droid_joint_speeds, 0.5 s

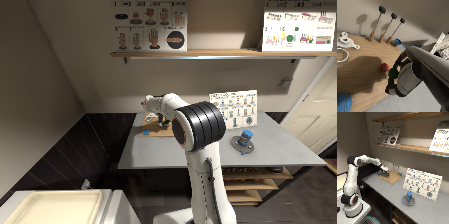R joints -15 20 96 -61 66 73, 686 47 968, 1 -1 -100, 60 -80 2, 21, tips 24 37 155, 24 96 156, 9 63 90, -14 61 80, -31 59 72. Torso joints 469. Base. Camera 29 142 1553, 81 -14 -57, -17 -99 0

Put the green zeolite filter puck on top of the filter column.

[0.43, -0.42, 0.48, 0.19, -0.53, -0.32, 0.95, 0.002, 0.002, 0.000, 0.001, -0.002, 0.000, 0.000, 0.002, -0.001, 0.000, 0.000, 0.000, 0.000, 0.000, 0.000, 0.000, 0.000, 0.000, 0.000]
